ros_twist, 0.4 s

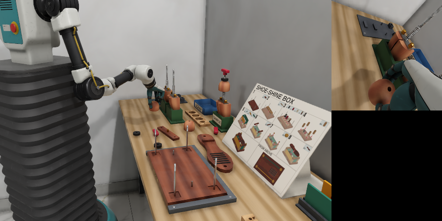R 447 -297 88, 1 0 -100, 100 2 1, 48, tips 14 14 124, 24 77 126, 6 76 126, -10 43 56, -22 42 51. Base. Camera -699 -1090 536, 80 50 -33, 53 -85 -1

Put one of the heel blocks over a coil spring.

twist: {linear: {x: 0.051, y: 0.023, z: 0.183}, angular: {x: 0.05, y: 0.02, z: -0.04}}
gripper: {position: 0.033}
thumb: {thumb_x: 0.000, thumb_y: 0.003, thumb_z: 0.000}
index: {index_x: 0.000, index_y: 0.000, index_z: 0.000}
middle: {middle_x: 0.000, middle_y: 0.000, middle_z: 0.000}
ring: {ring_x: 0.000, ring_y: 0.000, ring_z: 0.000}
little: {little_x: 0.000, little_y: 0.000, little_z: 0.000}
cmd_vel: {linear: {x: 0.000, y: 0.000}, angular: {z: 0.000}}
